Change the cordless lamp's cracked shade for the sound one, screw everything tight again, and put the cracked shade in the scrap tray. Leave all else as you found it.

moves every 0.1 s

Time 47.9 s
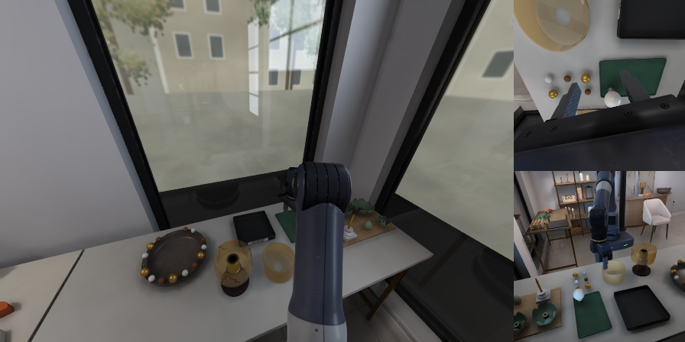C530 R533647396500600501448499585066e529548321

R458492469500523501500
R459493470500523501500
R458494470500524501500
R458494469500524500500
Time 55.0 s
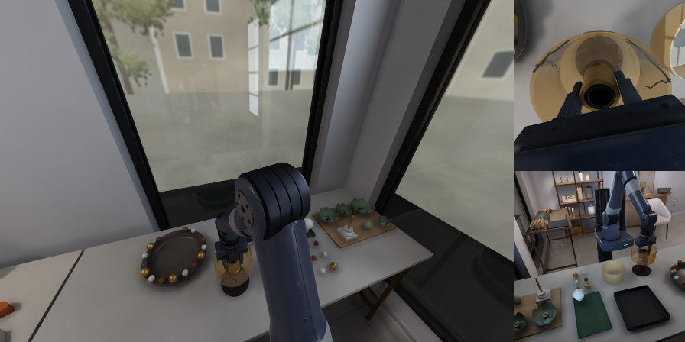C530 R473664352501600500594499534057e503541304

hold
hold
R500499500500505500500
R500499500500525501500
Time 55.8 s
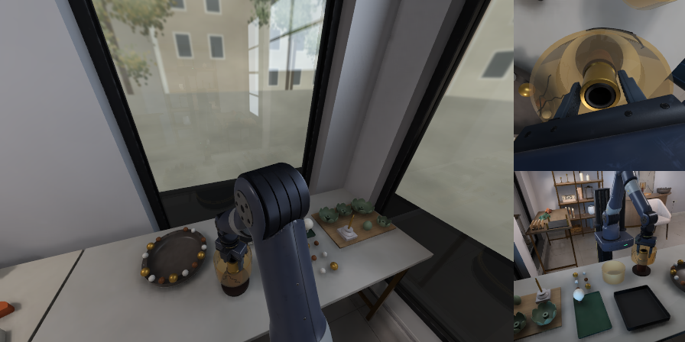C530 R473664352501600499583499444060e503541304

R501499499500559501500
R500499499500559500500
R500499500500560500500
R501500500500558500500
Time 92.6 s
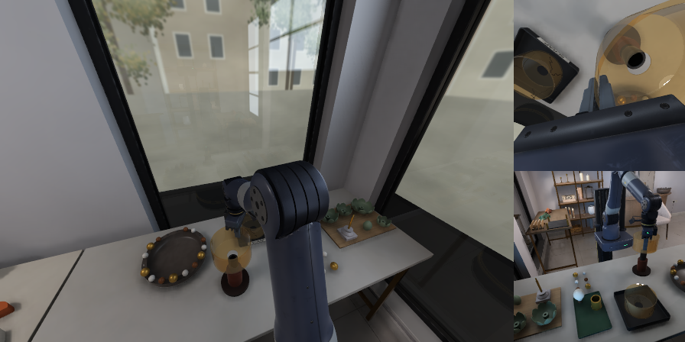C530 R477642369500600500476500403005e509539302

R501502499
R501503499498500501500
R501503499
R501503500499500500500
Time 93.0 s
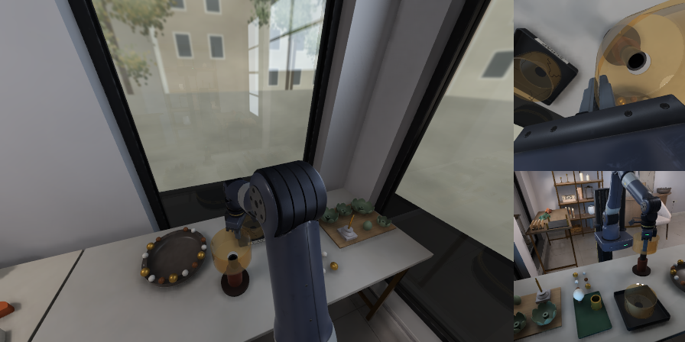C530 R477644369499600499476499403005e509540304

R500503499
R500503499
R501503499
R501502499
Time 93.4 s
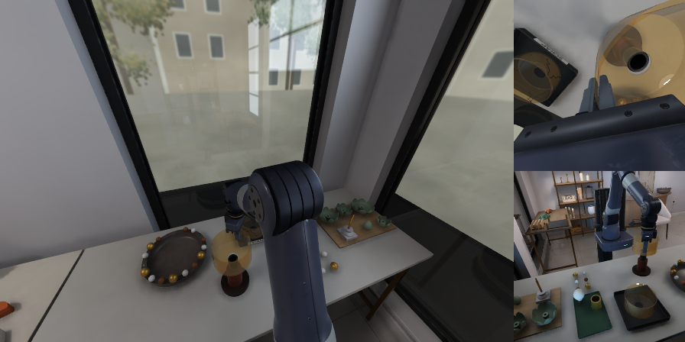C530 R477646369500600499476499403005e508540305

R501502499
R501503499
R501503499
hold
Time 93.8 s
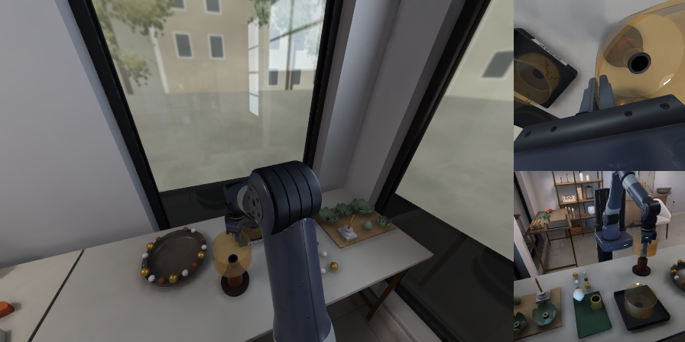C530 R477648369500600499476499403005e508541306

hold
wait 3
R501498498
hold
hold
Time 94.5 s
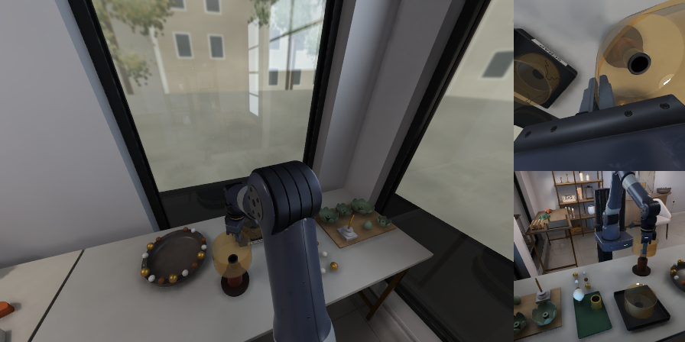C530 R477648369500600499476499403005e508541305

hold
R500510499
R500522499
R500527500
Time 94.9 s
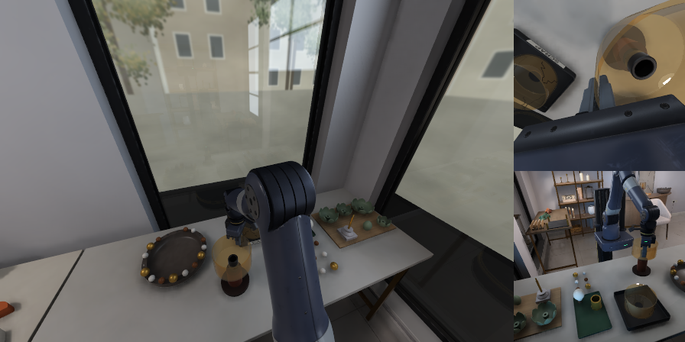C530 R477655369500600499476499403005e507542308

R501525500
R501520499
R501511499
R501504499
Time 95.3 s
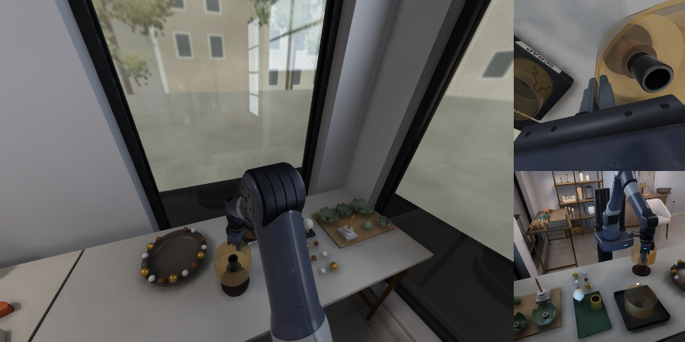C530 R477663369500600499476499403005e504545313

R501500499
hold
hold
R501498500499500500500
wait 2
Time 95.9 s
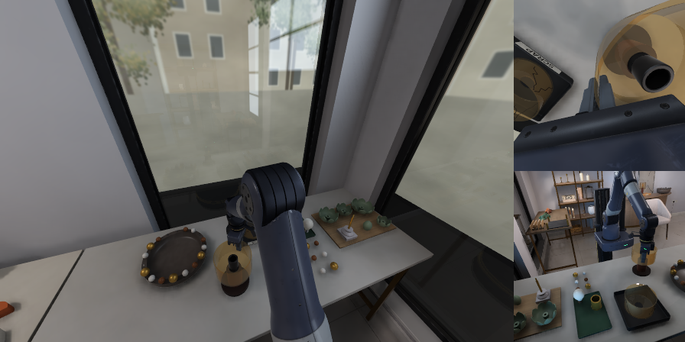C530 R477663369500600498476498403005e504545313

R500498499
R500499499501500500515
hold
hold
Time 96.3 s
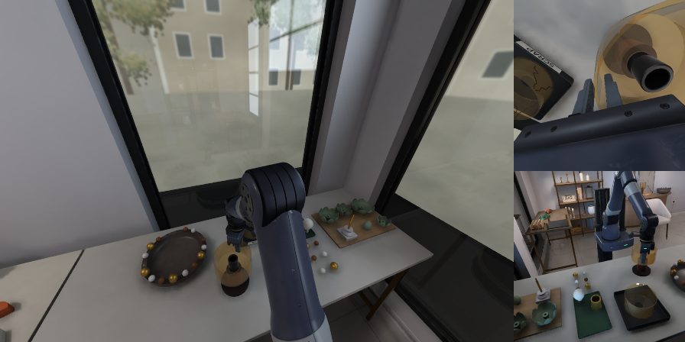C530 R477663369500600500476500403020e504545313

hold
R501496499
R501486499
R501473499500500501540
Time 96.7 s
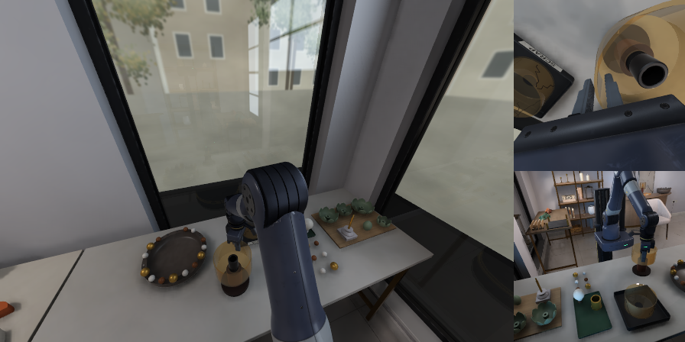C530 R477658369500600499476499403020e505544311

R501460499500499500540
R507457503500499500540
R518465513500497500534
R529479522500496500500
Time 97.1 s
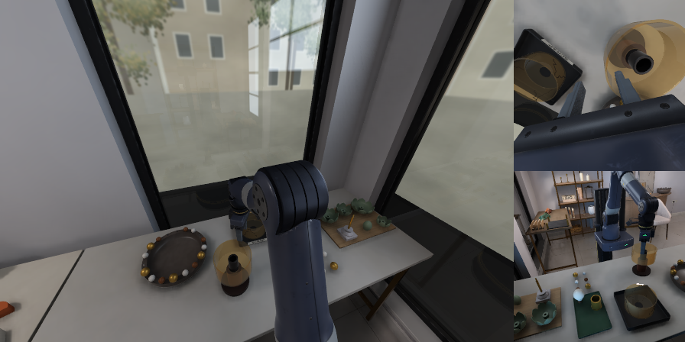C530 R482642373499600500480499402055e510540305

R535497528500496500500
R537511530500496500500
R538518530500496500500
R537520528500496499500
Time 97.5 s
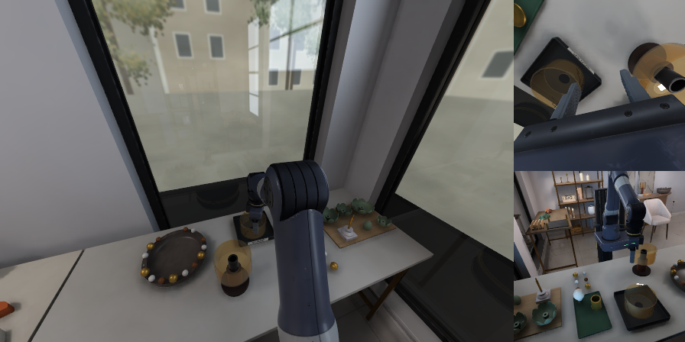C530 R498647386499600499486499401067e514544313

R537521528500496499500
R535521528500496500500
R536521529501495500500
R536521528501496500500
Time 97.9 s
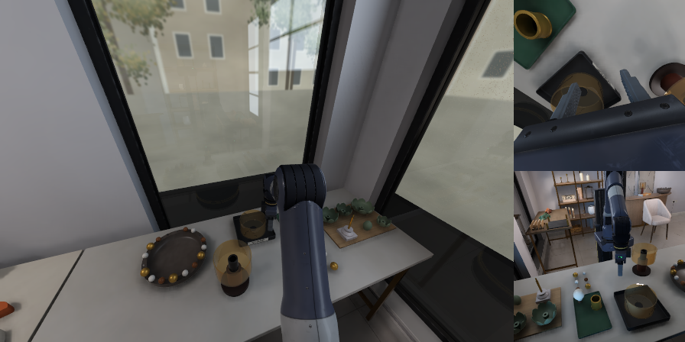C530 R513657399499600499492499400067e519551326

R536521528500496500500
R536521529500496499500
R536520528501496499500
R536520528501496500500
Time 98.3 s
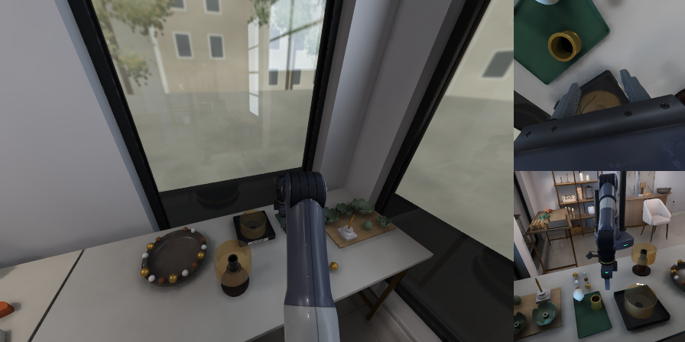C530 R527666410500600499498499400067e526563338

R535519527501496500500
R532518525500496500500
R524514518500496500500
R516509512501496499500
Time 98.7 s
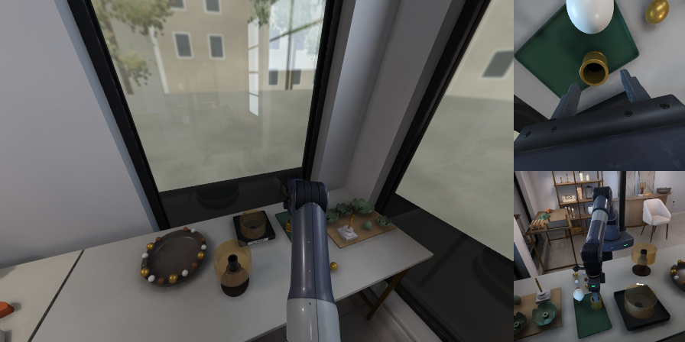C530 R540674421499600498504498400067e533576347

R507503505
hold
hold
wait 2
R499498499
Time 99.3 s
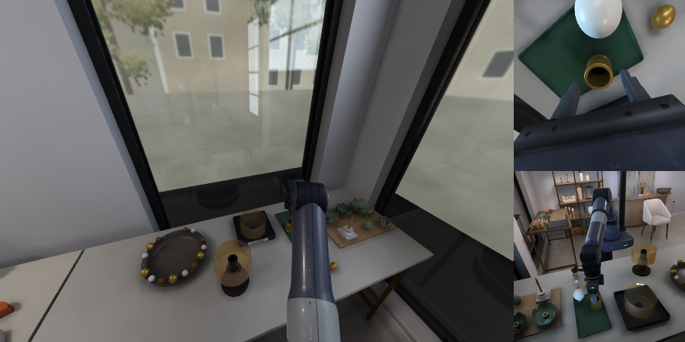C530 R542675423500600499506499400067e534577348

hold
hold
hold
R500508499
R500518500
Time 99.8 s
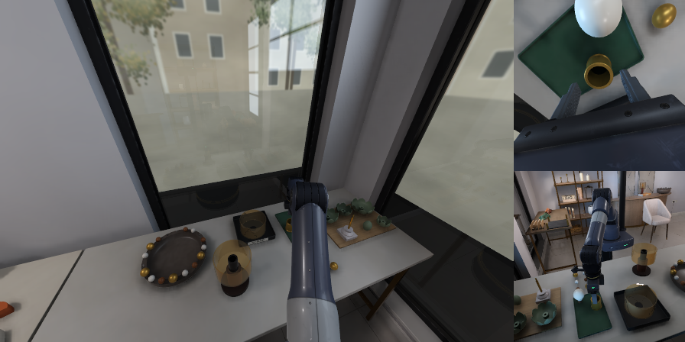C530 R542676423500600499506499400067e534578348

R500525500
R500526499
R500522499
R500516499
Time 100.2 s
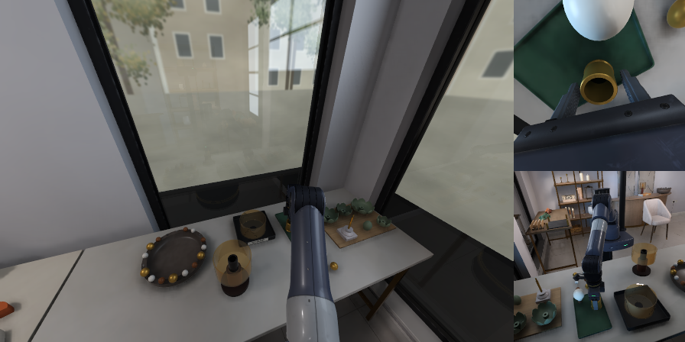C530 R542687423500600499506499400067e534583351

R500508499
hold
hold
R500499499500500500479
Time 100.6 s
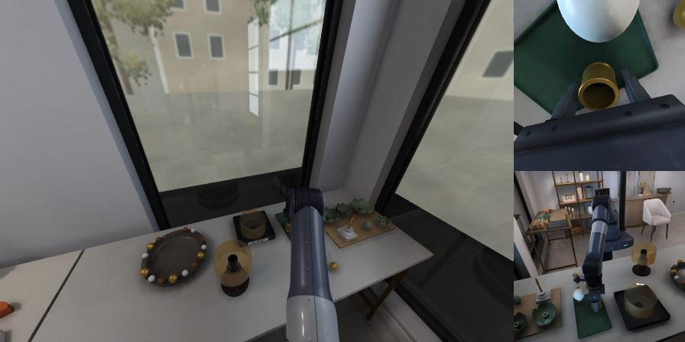C530 R542689423500600499506499400067e534585351

R500499499
hold
hold
hold
hold
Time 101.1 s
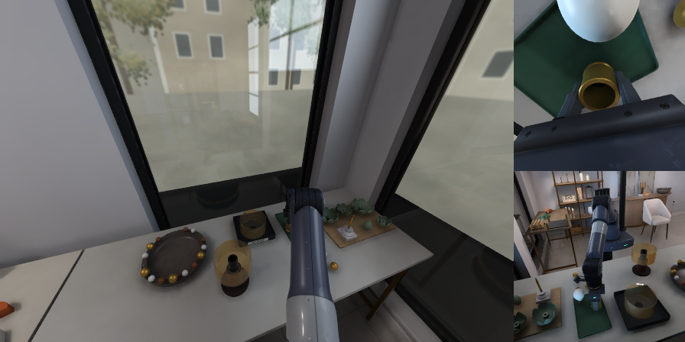C530 R542689423500600499506499400051e534585351

R499487498500497500493
R496474494500492500504
R487466485500486500500
R478465477500481500500
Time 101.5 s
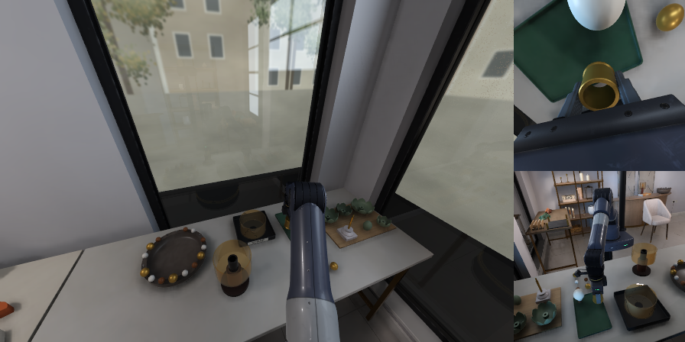C530 R538678419500600499522499402051e532577347

R472465471500478500500
R471469469499478500500
R470471468499478500500
R469472468499477500500
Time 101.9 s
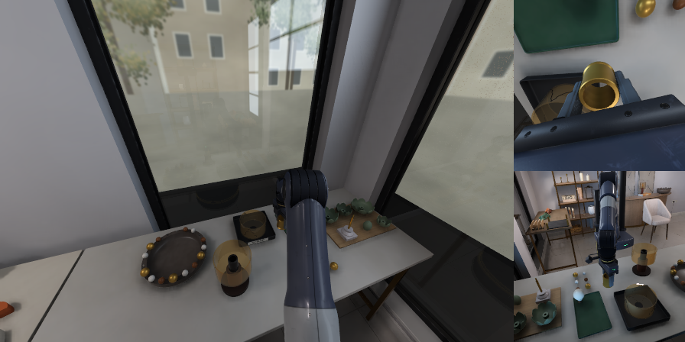C530 R525665405501600500553499415051e526560336

R469473467499478500500
R469474467500478501500
R469474467500478501500
R468473467499478500500
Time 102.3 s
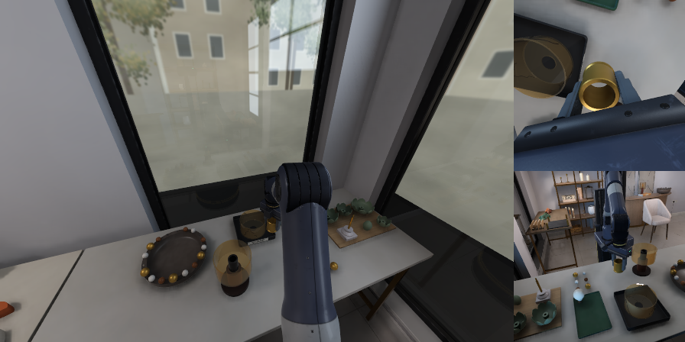C530 R512653391501600500579499438051e520548322

R468475467499478500500
R468475467500478500500
R468475466500478500500
R468476466499478500500
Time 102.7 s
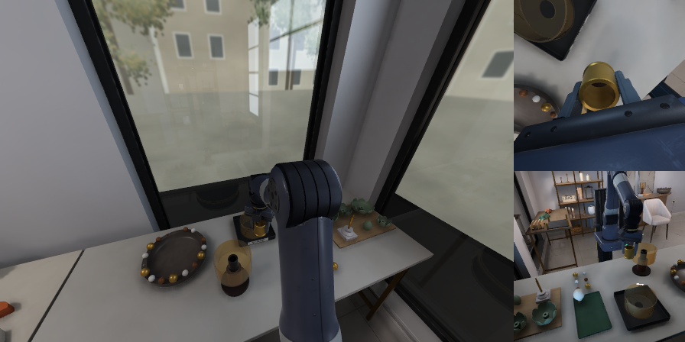C530 R499644378501600500593499464051e516540307

R468479467499478500500
R467480465499478501500
R466484464500478501500
R466491464500478500500
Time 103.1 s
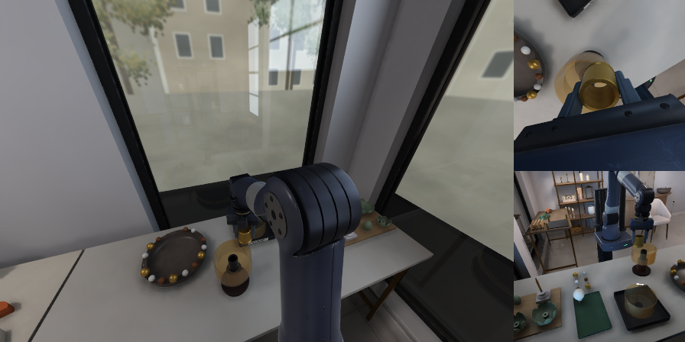C530 R482635361501600501600499502051e514535294

R469505468499478500500
R474519474499479501500
R484525485500484501500
R494522495500489500500
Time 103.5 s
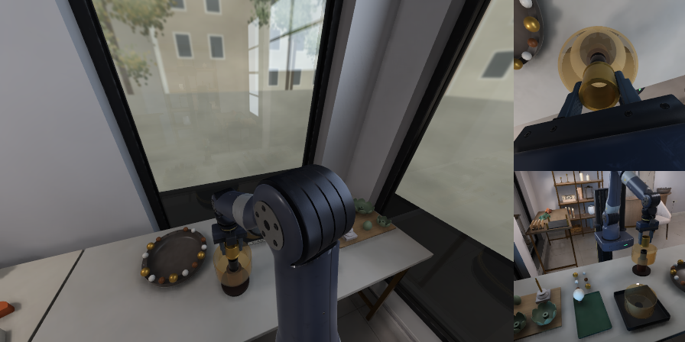C530 R473643351501600500596499529051e511535291

R500513499
hold
hold
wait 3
R501500501
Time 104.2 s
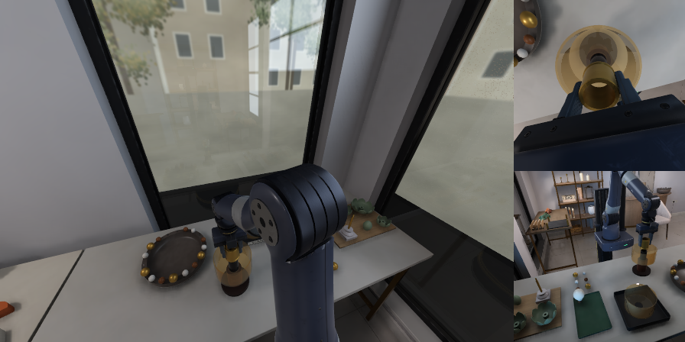C530 R473645351501600500595499532051e510536293

hold
hold
hold
R501500500
R501502500
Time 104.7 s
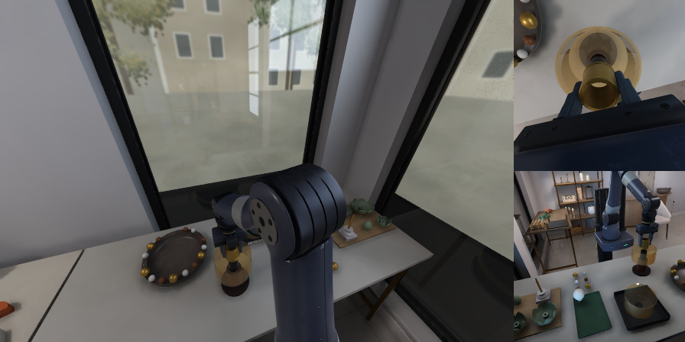C530 R473645351501600500595499532051e510536293

R501504500
R500504500
R500504500
R501504500
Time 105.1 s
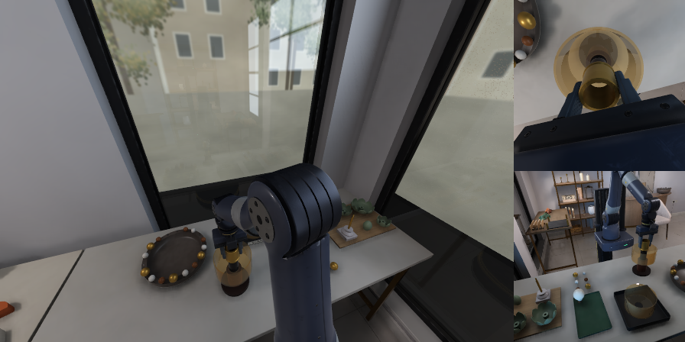C530 R473647351501600500595499532051e509536294

R501504500
R501504499
R501504499
R501504500
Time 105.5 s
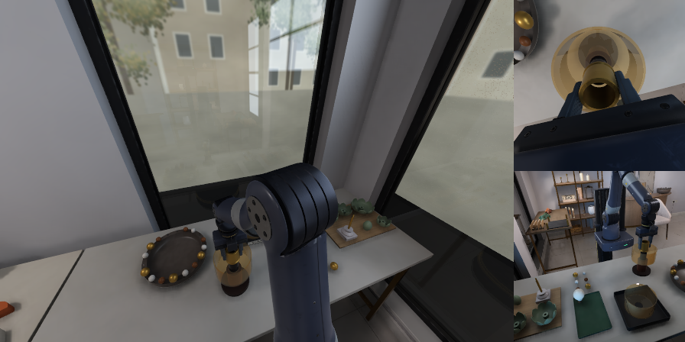C530 R473649351501600500595499532051e508537295

R500504500
R500503500
R501502499
hold
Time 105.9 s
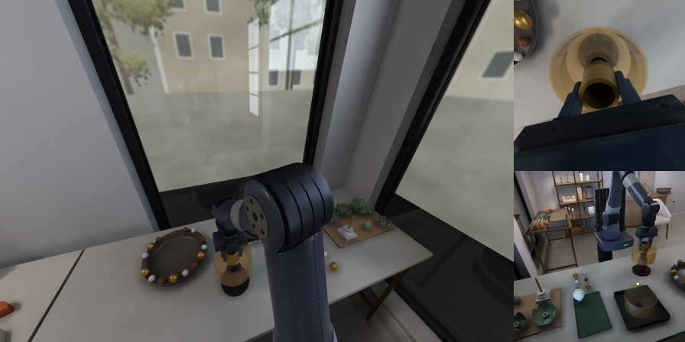C530 R473651351501600500595499532051e508537296

hold
hold
R500508500
R500516500
R501520500
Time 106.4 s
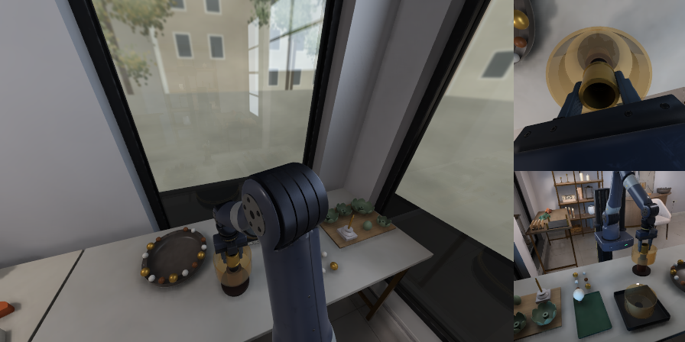C530 R473655351501600500595499532051e506538298

R501520500
R501516500
R501510500500503501500
R500505499500524501500
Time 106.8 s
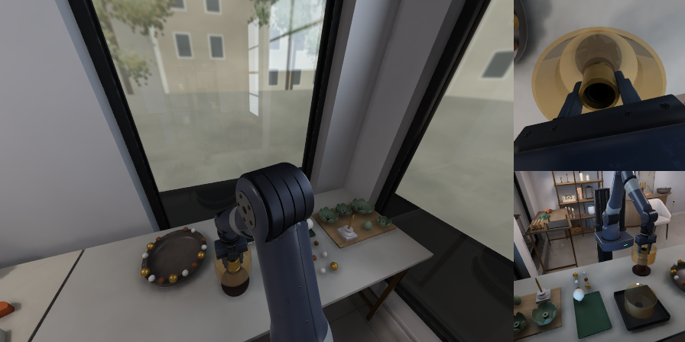C530 R473662351501600500595499530051e504540303

R500501499500547500500
R500500500500557500500
R500500500500558500500
R500500500500559500500
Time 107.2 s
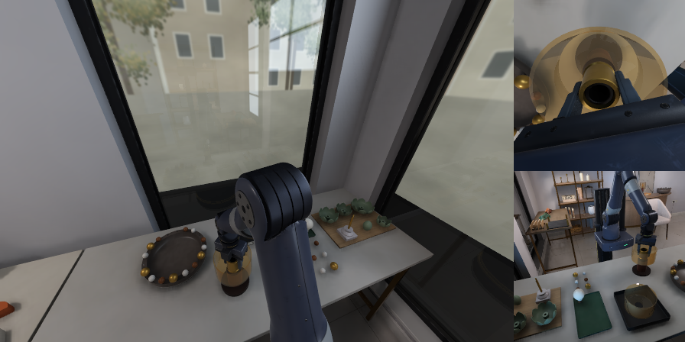C530 R473663351501600499588499453051e504541303

R500500500500559500500
R500500500501559500500
R500500500501558500500
R500500500500558501500
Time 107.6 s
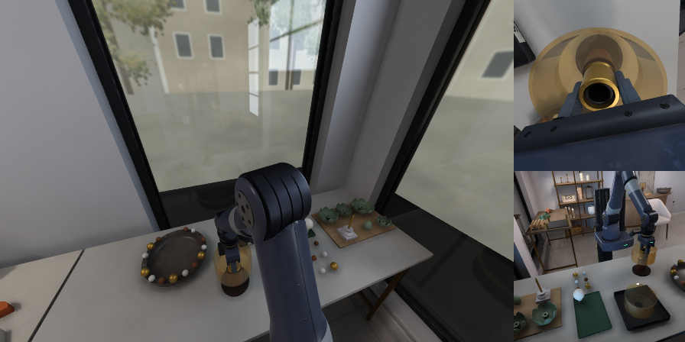C530 R473663352501600499518499402051e503541303

R500500500501558501500
R500500500501559501500
R500500500501559501500
R500500500501559501500
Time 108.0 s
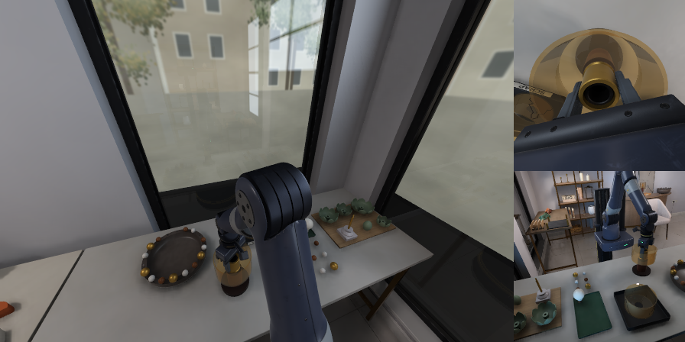C530 R473663352500600499444499417051e504541304

R501500500501560501500
R501500500500559500500
R501500500500559500500
R501500500500559501500
